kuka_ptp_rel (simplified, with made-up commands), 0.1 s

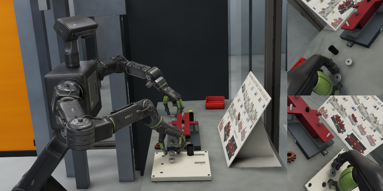R joints 73 68 -78 126 58 -61 43, 442 -222 40, 0 0 -100, 94 35 1, 33, tips 14 23 124, 24 71 125, 6 71 125, -10 40 66, -21 39 59. L joints 64 78 -72 124 63 -54 33, 431 283 22, -1 0 -100, -94 33 1, 33, tips 15 -23 124, 24 -70 126, 6 -71 125, -10 -40 66, -21 -39 60. Torso joints 393. Base. Camera 525 -1689 703, -12 95 -28, 99 10 -7

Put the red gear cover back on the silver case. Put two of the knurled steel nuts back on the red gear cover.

R: PTP_REL {A1 -0.07, A2 0.02, A3 -0.04, A4 -0.01, A5 -0.08, A6 0.08, A7 0.01}
R: GRIP(32.3)
L: GRIP(33.0)
